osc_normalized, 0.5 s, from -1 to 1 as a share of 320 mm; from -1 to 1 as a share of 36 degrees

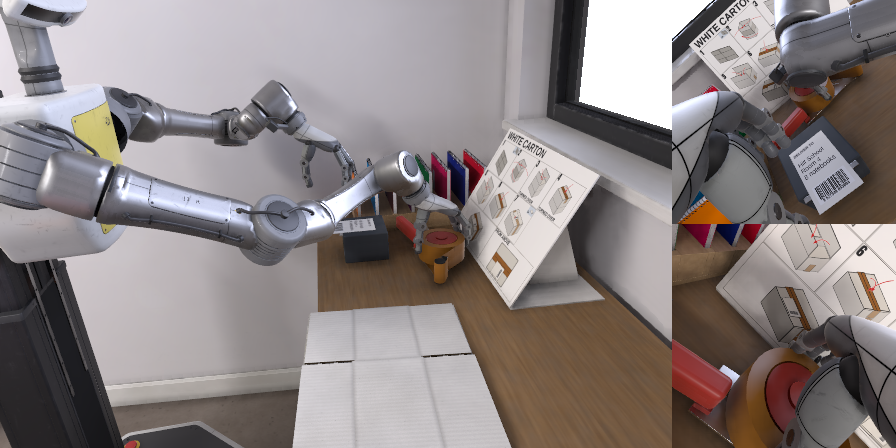R 813 60 842, 0 0 -100, 99 16 0, 102, tips 9 -7 133, 26 111 134, 7 111 136, -11 109 132. L 568 181 994, 0 0 -100, -98 20 0, 70, tips 12 -8 134, 25 -94 136, 6 -94 136, -11 -95 131. Base. Camera 449 -988 1365, 10 92 -38, 99 -15 -9

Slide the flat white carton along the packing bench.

[0.002, 0.001, -0.015, 0.000, 0.000, 0.000, -0.94, 0.018, -0.087, -0.003, 0.010, 0.075, -0.013, 0.002, 0.059, 0.001, -0.004, 0.029, -0.003, 0.000, 0.000, 0.000, 0.000, 0.000, 0.000, -0.34, 0.000, 0.000, 0.000, 0.000, 0.000, 0.000, 0.000, 0.000, 0.000, 0.000, 0.000, 0.000, 0.000, 0.000, 0.000]
